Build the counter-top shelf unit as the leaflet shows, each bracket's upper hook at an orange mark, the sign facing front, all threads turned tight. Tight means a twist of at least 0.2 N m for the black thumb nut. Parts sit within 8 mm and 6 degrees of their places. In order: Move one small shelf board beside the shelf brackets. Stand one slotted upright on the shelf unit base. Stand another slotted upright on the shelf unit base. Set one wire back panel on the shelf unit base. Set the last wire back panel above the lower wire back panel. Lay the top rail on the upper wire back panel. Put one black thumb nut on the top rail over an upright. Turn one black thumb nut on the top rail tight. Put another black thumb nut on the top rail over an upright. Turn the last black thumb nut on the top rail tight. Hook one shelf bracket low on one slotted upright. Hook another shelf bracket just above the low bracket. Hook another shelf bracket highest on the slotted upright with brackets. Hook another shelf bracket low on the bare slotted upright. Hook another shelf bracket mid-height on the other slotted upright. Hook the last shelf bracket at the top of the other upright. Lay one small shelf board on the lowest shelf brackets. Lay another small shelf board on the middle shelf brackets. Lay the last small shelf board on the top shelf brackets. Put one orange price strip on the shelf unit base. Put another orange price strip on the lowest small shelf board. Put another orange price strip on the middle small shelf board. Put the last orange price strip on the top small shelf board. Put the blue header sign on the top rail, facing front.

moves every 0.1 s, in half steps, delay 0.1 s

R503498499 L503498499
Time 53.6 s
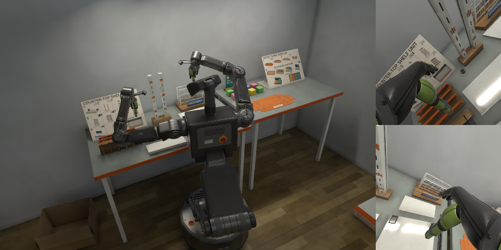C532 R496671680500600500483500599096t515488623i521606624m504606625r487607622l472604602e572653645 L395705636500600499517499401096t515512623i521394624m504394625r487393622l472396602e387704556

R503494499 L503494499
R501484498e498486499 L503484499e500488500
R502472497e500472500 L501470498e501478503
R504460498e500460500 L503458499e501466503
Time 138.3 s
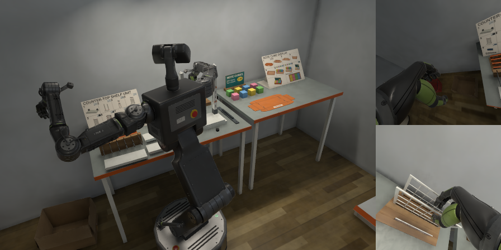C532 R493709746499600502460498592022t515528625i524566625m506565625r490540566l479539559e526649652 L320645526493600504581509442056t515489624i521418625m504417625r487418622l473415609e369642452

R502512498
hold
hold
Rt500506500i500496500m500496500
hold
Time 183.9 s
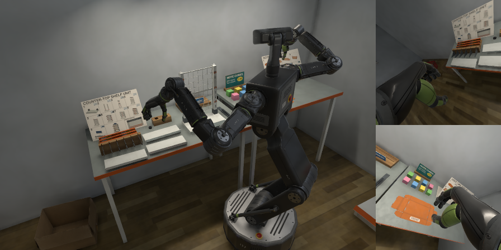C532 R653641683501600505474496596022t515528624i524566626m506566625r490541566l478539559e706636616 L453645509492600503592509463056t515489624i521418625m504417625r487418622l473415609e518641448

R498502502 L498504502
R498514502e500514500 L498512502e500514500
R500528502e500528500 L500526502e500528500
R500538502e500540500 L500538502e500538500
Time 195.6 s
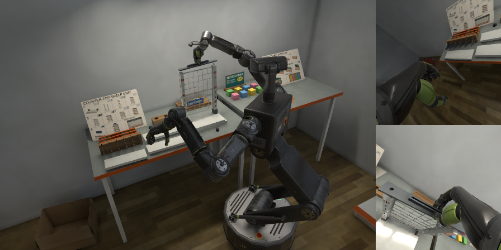C532 R507638681497600508460492591007t514534624i524556626m506558625r490542556l478541551e587628651 L452681509492600502592509463056t515489624i521418625m504417625r487418622l473415609e518677448

hold
hold
hold
R500494500500504500500
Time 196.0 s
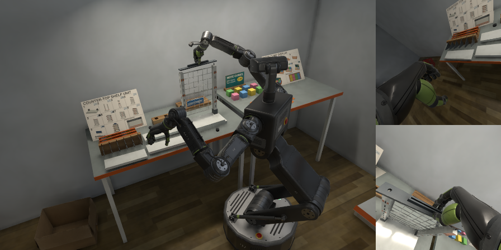C532 R507638681497600508460491591007t514534624i524555626m506558625r490543556l478541551e588628651 L452681509492600503592509463056t515489624i521418625m504417625r487418622l473415609e518677448

R500492500502508500500
R500492498502508500500
R500492498500508500500
hold
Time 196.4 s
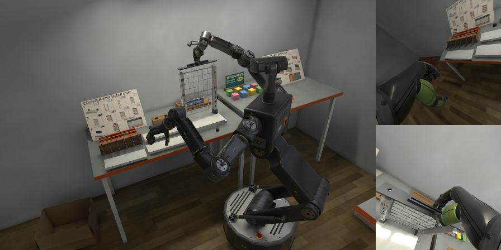C532 R506637680498600509465491593007t514534624i524555626m506558625r490543556l478541551e585628648 L452681509492600503592509463056t515489624i521418625m504417625r487418622l473415609e518677448

hold
R504496502
hold
hold
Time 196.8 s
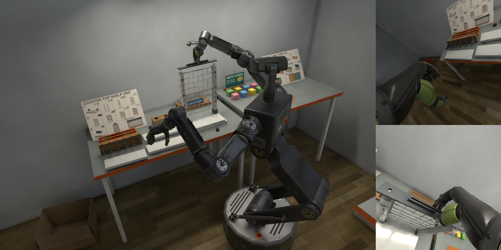C532 R506637681498600509465491593007t514534624i524555626m506558625r490543556l478541551e584628647 L452681509492600503592509463056t515489624i521418625m504417625r487418622l473415609e518677448

hold
hold
hold
R506498500
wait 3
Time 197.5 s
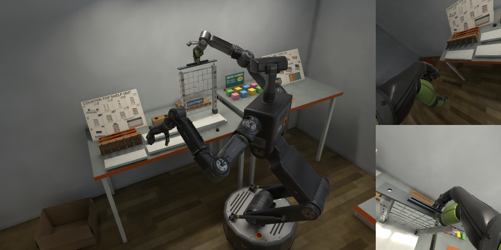C532 R507637681498600509465491593007t514534624i524555626m506558625r490543556l478541551e584628648 L452681509492600503592509463056t515489624i521418625m504417625r487418622l473415609e518677448

R504498500500502500500
R504504500e502496498
R504508500500502500500
R504508500500502500500
R504508500500502500500
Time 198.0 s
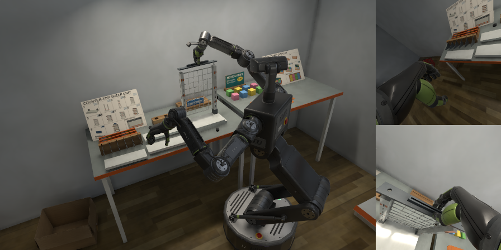C532 R507639680498600509467491594007t514534624i524555626m506558625r490543556l478541551e585628648 L452681509492600503592509463056t515489624i521418625m504417625r487418622l473415609e518677448

R504510500
R504510500500502502500
R504508500
R504508500500500500500
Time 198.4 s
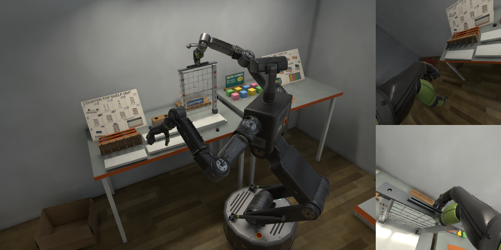C532 R507641680498600509468491594007t514534624i524555626m506558625r490543556l478541551e586628650 L452681509492600503592509463056t515489624i521418625m504417625r487418622l473415609e518677448

R504508500
R504508500
R504508500
R504508500
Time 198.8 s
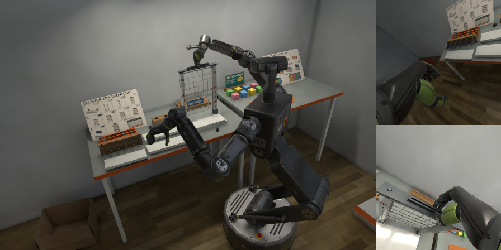C532 R507644680498600509468491594007t514534624i524555626m506558625r490543556l478541551e587629651 L452681509492600503592509463056t515489624i521418625m504417625r487418622l473415609e518677448

R504504500
Rt504512497i497492497
hold
R502500500
hold
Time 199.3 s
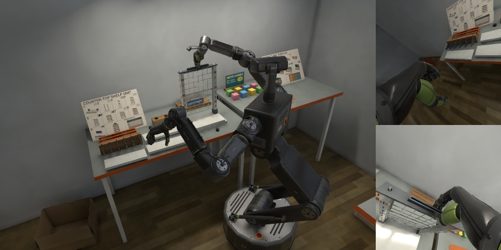C532 R507645680498600509468491594007t514534625i523556626m506558625r490543556l478541551e587630652 L452681509492600503592509463056t515489624i521418625m504417625r487418622l473415609e518677448

R504498500
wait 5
R502498504
R500498508t503509497i499494497m500497499
R500498506t501503499i500498499m500499500
Rt500499500i500501500m500501500
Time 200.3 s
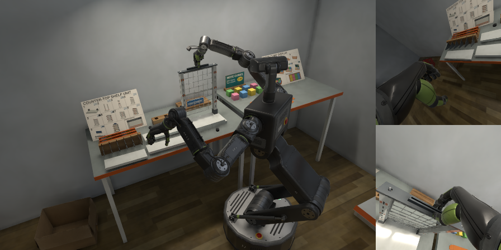C532 R506645681498600509468491594008t514534624i523556625m506558625r490543556l478541551e586630651 L452681509492600503592509463056t515489624i521418625m504417625r487418622l473415609e518677448

Rt500497500i500503500m500503500
Rt500495500i500505500m500506500
Rt501492500i500510500m500508500r500499502l500499503
Rt501494500i500508500m500506500r500498506
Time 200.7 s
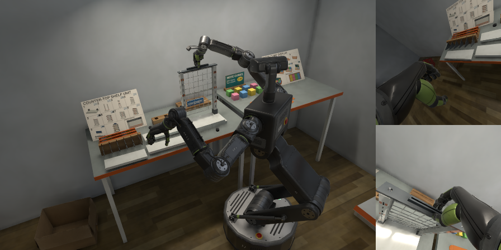C532 R506645681498600509468491594019t514529625i523561625m506564625r490543556l478541551e586630651 L452681509492600503592509463056t515489624i521418625m504417625r487418622l473415609e518677448

Rt501498500m500503500r500499504l501498506
Rr500499503l501499503
Rr500500502l500500502
R504496500t500501500l500500502
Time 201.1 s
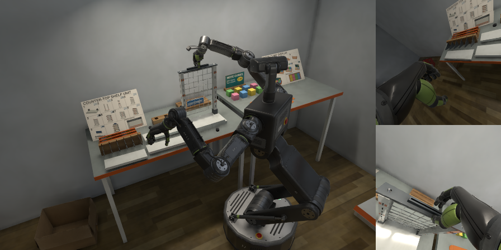C532 R506645681498600509468491594025t515527625i523567625m506567625r490541562l478540556e586630651 L452681509492600503592509463056t515489624i521418625m504417625r487418622l473415609e518677448

R504480500r500500502
R502464500r500500502
R502458500r500500502l500500502
R504462500r500500502
